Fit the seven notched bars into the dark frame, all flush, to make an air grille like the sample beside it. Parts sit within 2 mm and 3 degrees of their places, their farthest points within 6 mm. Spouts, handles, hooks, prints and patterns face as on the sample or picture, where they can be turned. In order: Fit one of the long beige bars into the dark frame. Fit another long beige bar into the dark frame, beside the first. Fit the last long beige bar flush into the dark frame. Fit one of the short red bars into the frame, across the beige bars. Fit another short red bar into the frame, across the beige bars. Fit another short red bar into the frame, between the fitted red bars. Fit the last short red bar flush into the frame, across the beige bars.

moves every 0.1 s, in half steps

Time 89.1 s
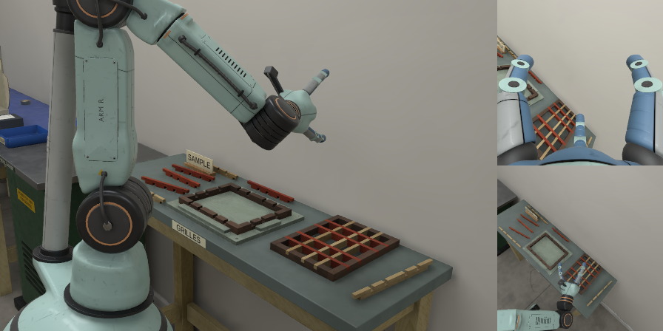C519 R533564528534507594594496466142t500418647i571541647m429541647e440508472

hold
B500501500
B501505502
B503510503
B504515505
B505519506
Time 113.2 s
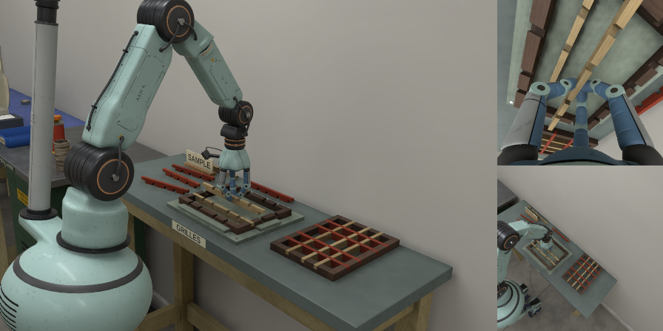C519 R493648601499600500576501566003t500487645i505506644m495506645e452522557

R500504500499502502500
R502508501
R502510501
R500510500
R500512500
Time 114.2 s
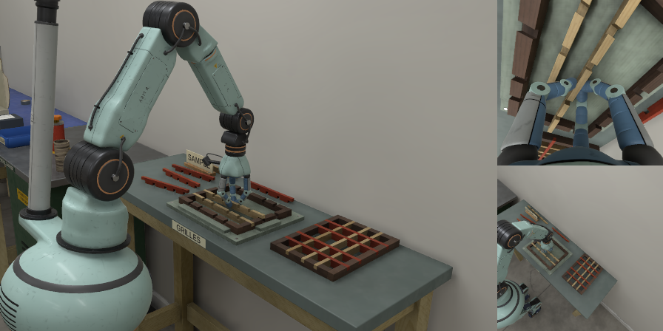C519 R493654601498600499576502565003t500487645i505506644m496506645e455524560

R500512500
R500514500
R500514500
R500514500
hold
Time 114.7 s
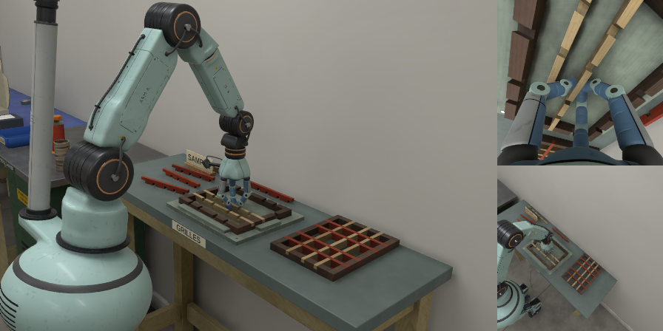C519 R493655601498600500576501565003t500487645i505506644m496506644e456525561

hold
R500508500t500524485i475483478m526482476
R500504500t500509496i490494494m510493494
Rt500499500i501500500m499500500
R500504500t500497500i502501500m498501500
Rt500495500i504502500m496502500
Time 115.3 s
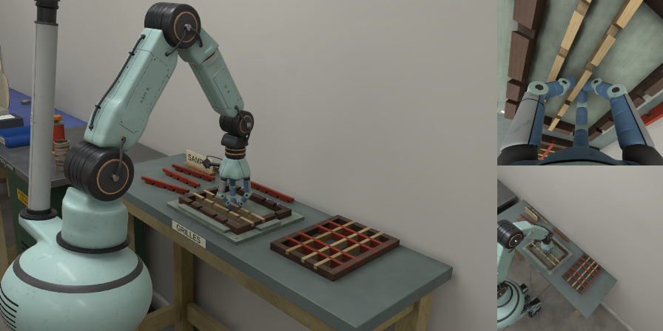C519 R493655601498600499576502565009t500484646i507508644m493508645e456525561

Rt500492500i509503501m490504500
Rt500492501i511503502m488503501
Rt500497501
R500488500
R500466500t500502500
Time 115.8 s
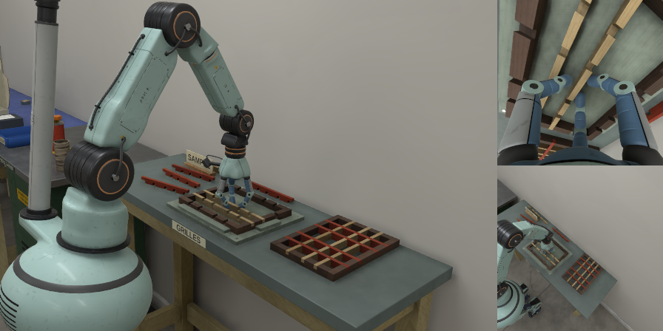C519 R493654601498600499576502565027t500477647i518511646m481511646e456525560

R499450504
R498444509
R498454523
R495470544501500498500
R491486566
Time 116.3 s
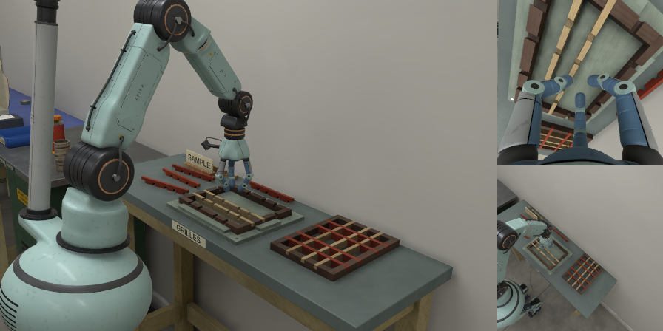C519 R492642608499600500576501565027t500478646i518511646m481511646e451521557

R488496588502500497500
R487500602504500498500
R487500609505500496500
R485500608
R484500610504500495500
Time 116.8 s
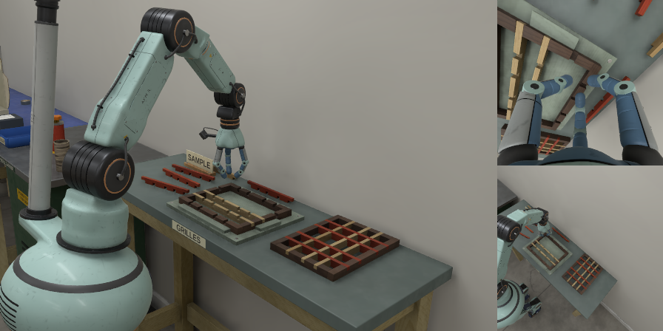C519 R489642634501600502576498565027t500478646i518511646m481511646e452528571

R484500610505500496500
R484500610505500496500
R487504609504500495500
R487510609504500495500
R486516604505500496500
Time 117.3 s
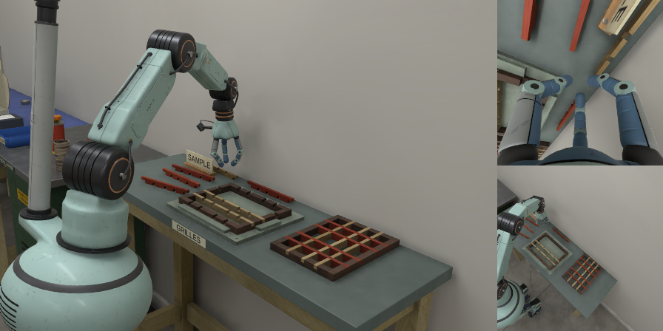C519 R485643666506600504576493565027t500478646i518511646m481511646e451543588

R487522595505500496500
R490524577
R493522557504500498500
R497518535
R497512518
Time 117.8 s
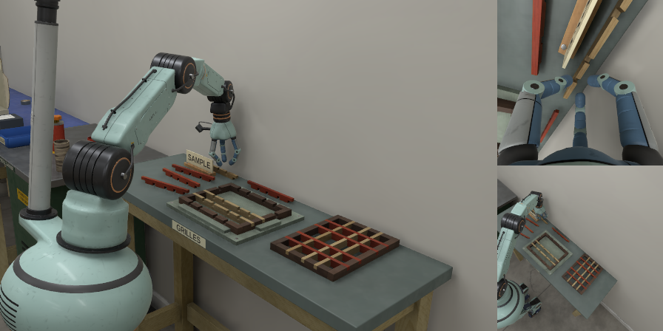C519 R483649683507600507576490564027t500478646i518511646m481511646e450559600

R498508509
hold
hold
hold
R500518503
R502534507
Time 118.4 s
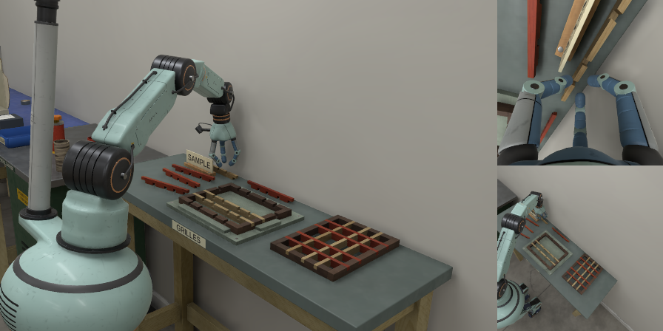C519 R482651684508599507576490564027t500478646i518511646m481511646e450561601

R501536506
R500526503501500498500
R500518500
R500512500
hold
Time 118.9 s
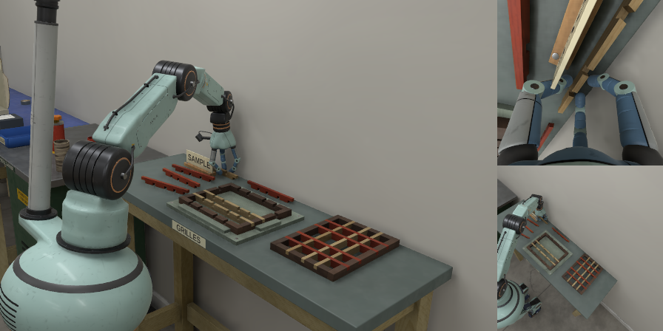C519 R483658684508599507576489564027t500478646i518511646m481511646e451565602

R500502500
Rt500504500i497498500m504498500
hold
Rt500504500m504498500
Rt500504500i497498500m504497500
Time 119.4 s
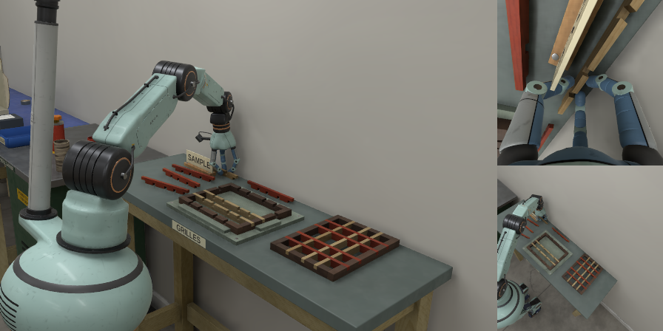C519 R483658684508599507576489564021t500482646i516510646m484510646e451565602

Rt500504500i497498500m504497500
Rt500504500m504497500
Rt500499500i497498500m500499500
Rt500507497i492495496m508495495
Rt500520489i478487484m523486483
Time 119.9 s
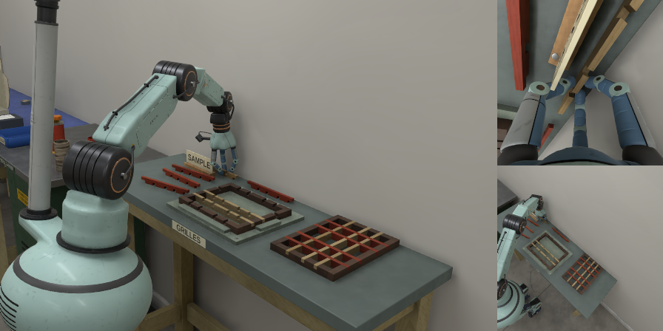C519 R483658684508599507576489564015t500484647i513508646m487508647e451565602

Rt500531479i468481471m534480469
Rt500532476i471481472m531479470
Rt500531478i472480472m529479471
Rt500526484i476483479m524482478
Rt500521487i481485484m520484483
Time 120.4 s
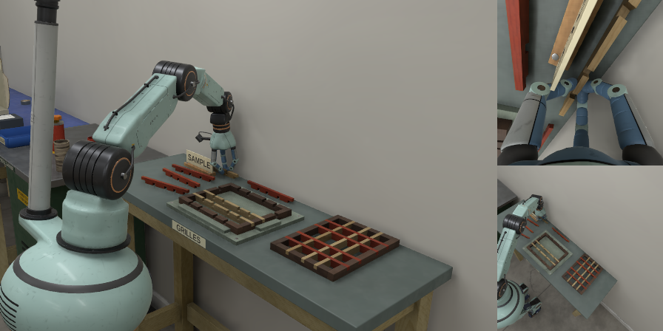C519 R483658684508599507576489564004t500487645i506507642m496507643e451565602

hold
R500498500
R500486500t500522487
R501470498
R503454492i480485484
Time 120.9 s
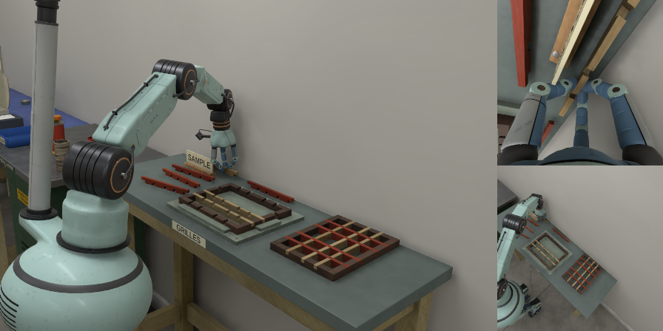C519 R483655684508599507576489564004t500487645i506507642m496507643e451563602

R506446482
R512446464499500502500
R520452443498500503500
R530470418498500503500
R536486400496500505500t500523486i479484482m521483481
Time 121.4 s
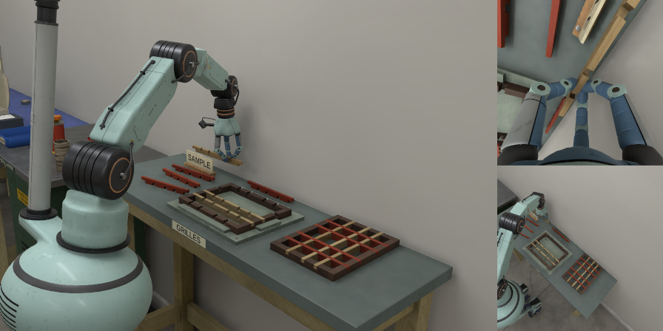C519 R487643672507600507576490564004t500487645i506507643m495507643e452548592

R539496390495502504500t500522487i480485484m520484483
R541500386495502504500t500525484i477483480m523482479
R541500386496500505500t500528482i474482476m526481475
R541500386496500505500t500530478i472480471m529479470
R540500385495500504500
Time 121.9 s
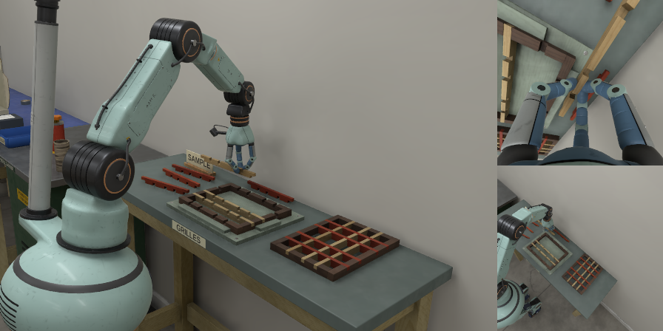C519 R498642641503600504577495564004t500487645i506507643m496507643e456534575

R540500385495500504500
R541502386495500504500t500530479
R540504388495502504500
R537508396495502504500t500528481i473481474m526480473
R532514412496500505500m527480473
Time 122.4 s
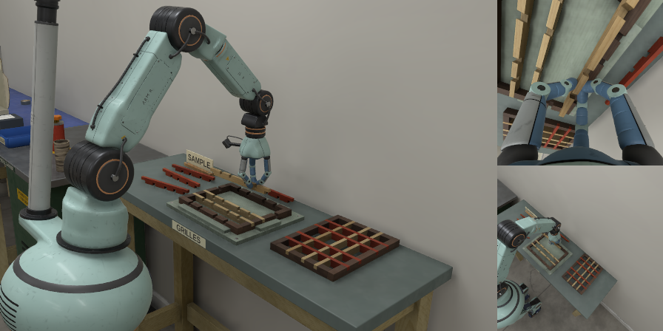C519 R508643613500600501577499564004t500487645i506507643m496507643e459527561

R525518432t500530479i472480471m528479470
R518518451497500500500t500528481i473481474m526480473
R510514470497500500500t500523486i479484482m521483481
R505510486t500521487i480485484m520484483
R502506494
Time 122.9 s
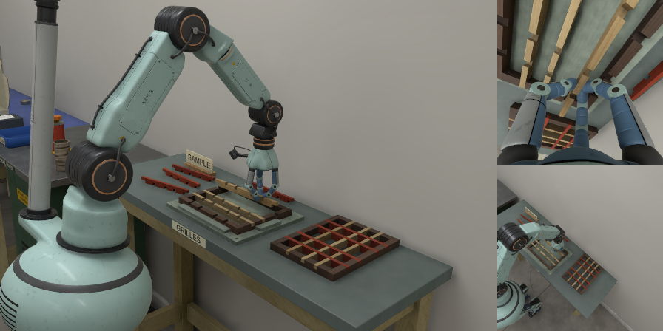C519 R513647598498600499577502564004t500487645i506507643m496507643e462527558

Rt500522487
Ri480485483
hold
hold
R502504501500500503500
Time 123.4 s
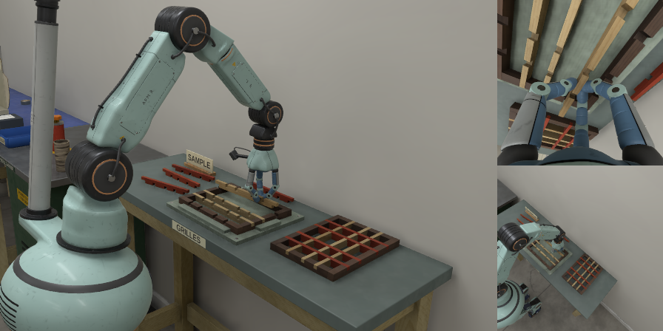C519 R513647598498600499577502564004t500487645i506507643m496507643e462527558

R503508502504500505500
R503508502
R502506501
R500510500
R498516499t500517491i485488488m515487488
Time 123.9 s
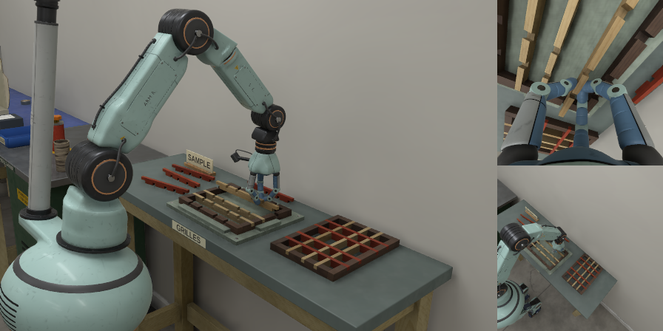C519 R513650598496600501577503564004t500487645i506507643m496507643e464528558

R500516500t500506497i494496496m506495496
R500510500t500499500i501501500m499501500
Rt500497500i502502500m497502500
Rt500496499i504503500m496503500
Rt500494500i507502502m492503502
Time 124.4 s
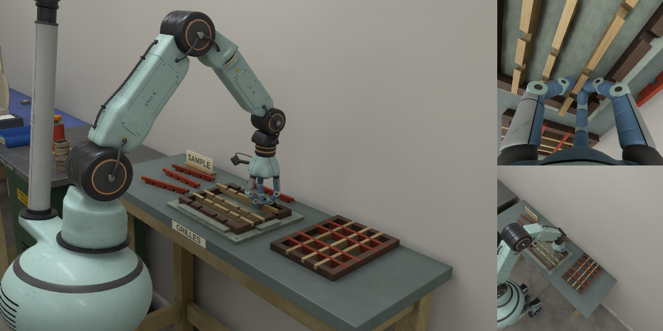C519 R513652598496600501577503564012t500482646i509509643m492509643e465529559

R499498502i508502503m491502503
R494484505499500502500i507501503m491501503
R488472509495498504500i505501502
R476476519492498504500
R463490530492498504500i502501500m498500500
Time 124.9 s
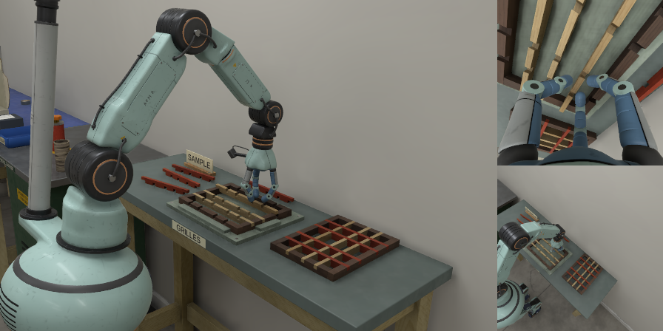C519 R509647601493600497576507564026t500478646i518511647m482511646e462528559

R458496534495498504500
R461496529495496504500i501500500
R468496523495498504500
R476498519495498504500
R486500512
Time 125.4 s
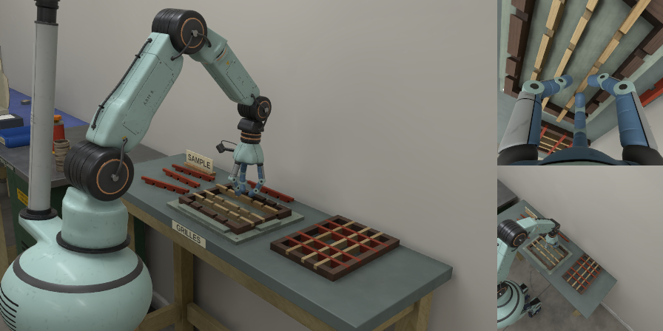C519 R500647608491599492574513566027t500478646i519511646m481511646e459528564

hold
hold
hold
R500504500
R502510501502502501500
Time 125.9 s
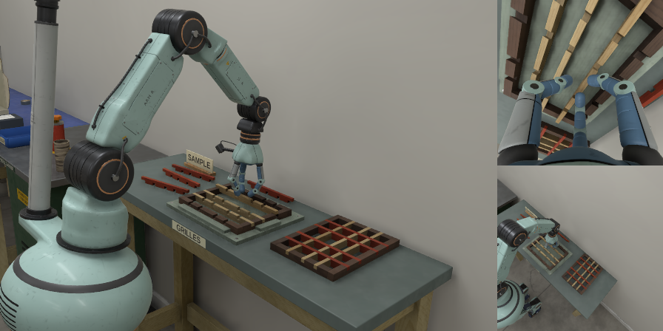C519 R500647608490599492574513566027t500478646i519511646m481511646e460529564

R502512501
R504512501
R502512501
R500514500m499501501
R500514500
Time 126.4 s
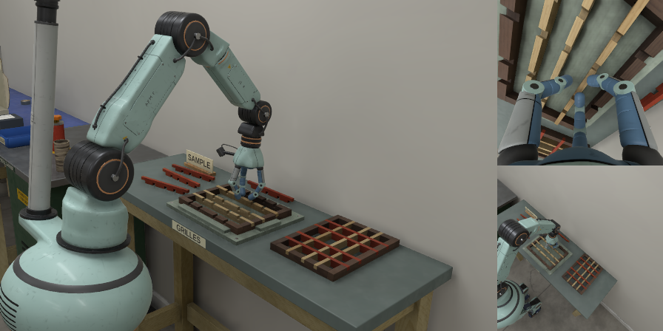C519 R501650608490599493575512565026t500478646i518510646m482510646e461530565

R500514500m499502501
R500518500i501502501
R500520500m499503502
hold
R498516499m498504503
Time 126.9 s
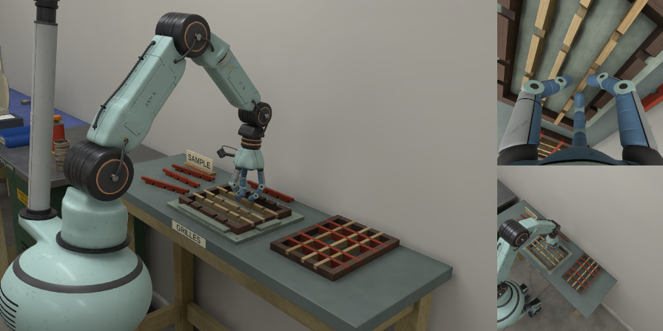C519 R501651609491599493575512565026t500478646i519509646m482509645e461531566

Ri501503502
Ri501504502m498505503
R497514498
R497506498m497506503
R497496498t500499500i502505502
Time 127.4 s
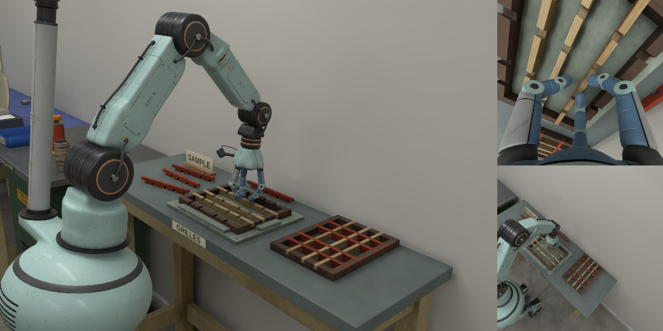C519 R501651608490599493575512565027t500478646i519512647m482511646e461530565

R502482504500500500500i502504502m496505503
R511470513502498497500i501501501
R523462527505498494500i500498499m500498499
R537464544509500492500i499497499m502497498
R551482565512500487500m502497498
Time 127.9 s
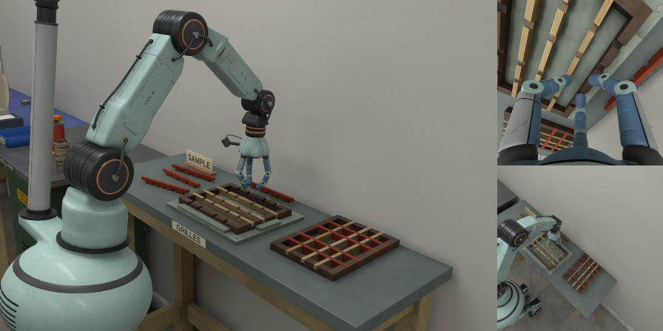C519 R506643614495600496575506566031t500477646i520512647m480513648e460529565

R564500579515498483500
R565514580513498482500
R559522571513498482500
R546524556512498487500
R533522539510498490500
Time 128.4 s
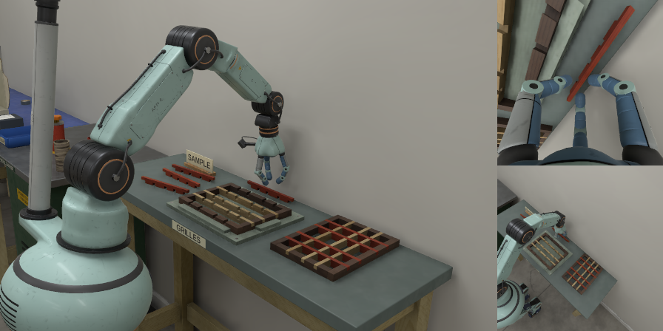C519 R522646633509599508573489567029t500477646i520512647m480512647e466539573

R521516523
R511510513502500497500
R504506505
R500502500501500498500
hold
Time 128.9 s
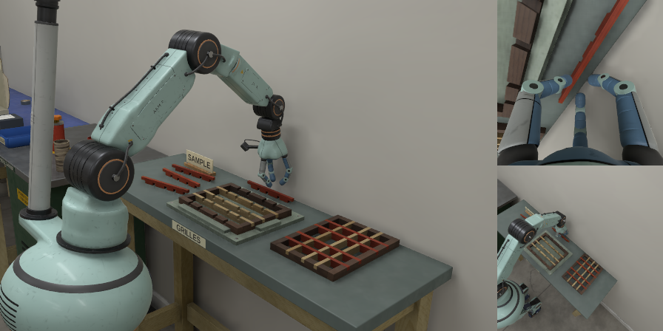C519 R525649637512599510573485567029t500477646i520512647m480512647e467541575

R500500500
R502504501
R503518502
R503530502
R502534501
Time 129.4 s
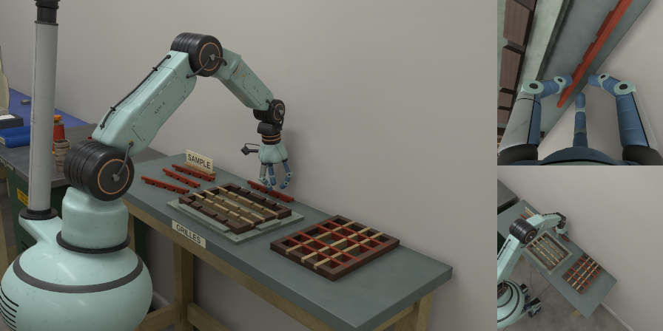C519 R525653637512599510573485567029t500477646i520512647m480512647e468543576

R500530500
R500520500
R500512500
hold
hold
Rt500504501i495497500m504497500
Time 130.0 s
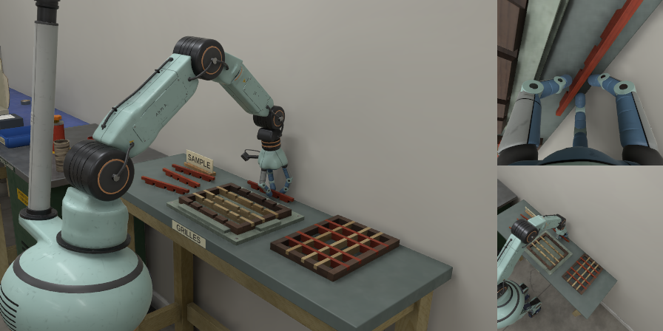C519 R525657637512599510573484567029t500477646i520512647m480512647e470545577

hold
Rt500505500i495497500m504497500
Rt500506500i495497500m505497500
Rt500506500i495497500m505497500
Rt500505500i495497500m505497500
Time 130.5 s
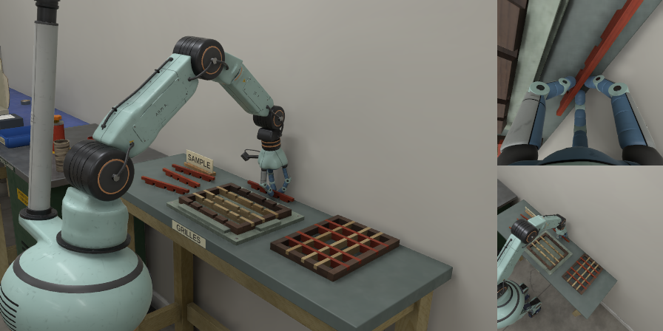C519 R525657637512599510573484567015t500484647i513508647m486508647e469545577

Rt500500499i499499499m505497499
Rm506496499
Rm506496499
Rt500502499i499499499m501498499
Rt500515493i483490490m515490489
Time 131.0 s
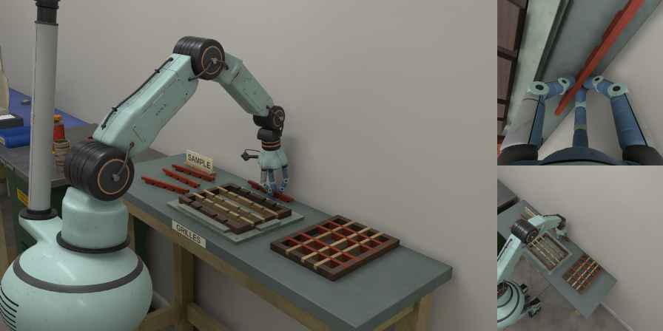C519 R525657637512599510573484567012t500483647i512507647m491506647e469545577

Rt500527484i470482476m528483475
Rt500534476i465478465m535478463
Rt500533477
Rt500532478i469479468m532479466
hold
hold
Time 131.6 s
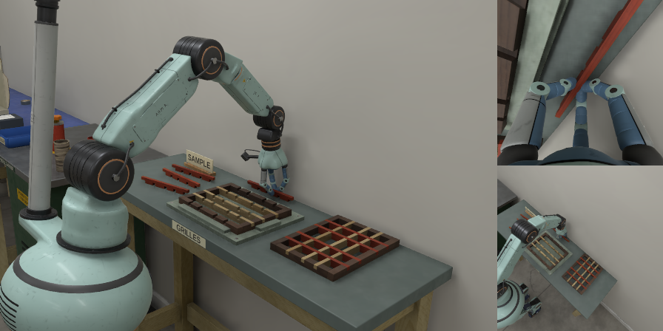C519 R525657637512599510573484567003t500486646i505506644m495506644e469545577

R500486500
R500470500
R498454496500496500500
R494446491500490500500
R490448483499482502500
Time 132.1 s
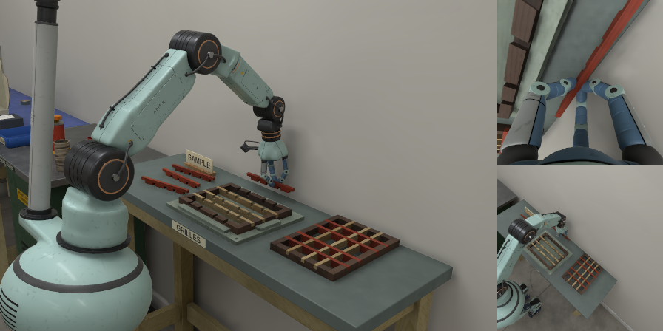C519 R525649636512599511570484569003t500486646i505506644m495506644e467541574

R486454475498472503500
R479474465496458505500
R475490457495448504500
R471498451492442504500
R471500449492440504500
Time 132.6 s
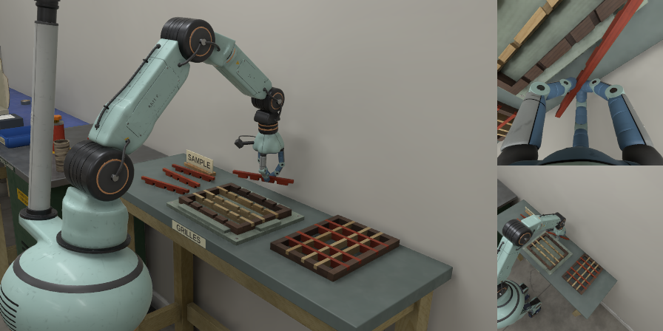C519 R519642627504599510537489592003t500486646i505506644m495506644e464533567

R471500449493440502500
R471500449493440502500
R470500450492442501500
R470502450490442500500
R470502450491440498500
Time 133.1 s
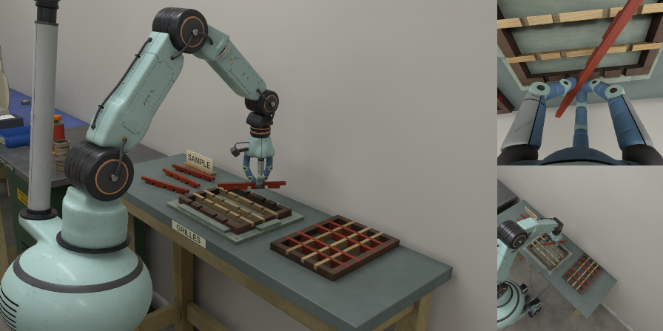C519 R510642613499600504483496598003t500486646i505506644m495506644e460527561

R471506449493440500500
R474512454493448500500
R477518461494454498500
R481520471497464498500
R487518481497474498500
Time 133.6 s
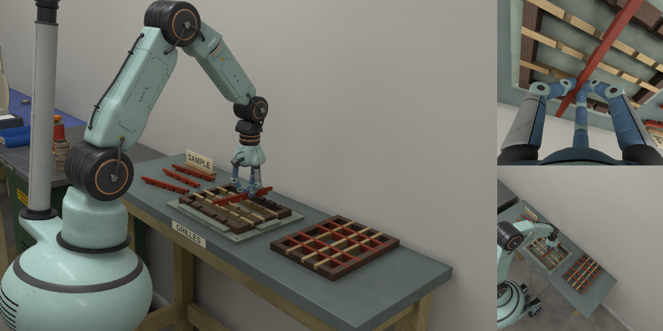C519 R503646601500600499440501580003t500486646i505506644m495506644e456523557

R492514487496484499500
R495512494497492500500
hold
hold
hold
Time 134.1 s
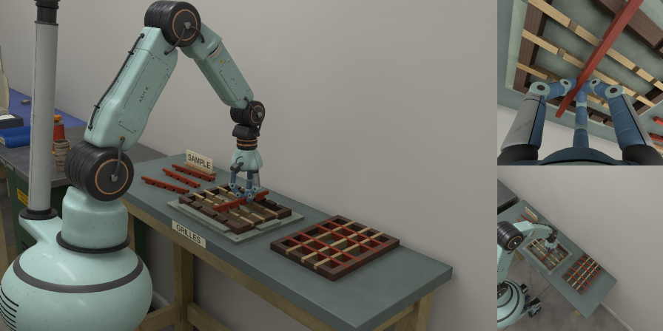C519 R502648599501600497434502575003t500486646i505506644m495506644e456524558

R502502501502500501500
R502506504
R502510504
R500512503
R500512500
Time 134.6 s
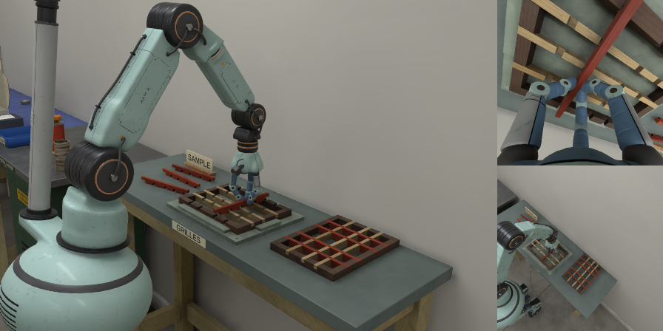C519 R502650600500600498434502575003t500486646i505506644m495506644e457525559

R498512499502500501500
R500512500t500531478
R500512500503500502500
R500512500505500504500
R501512498
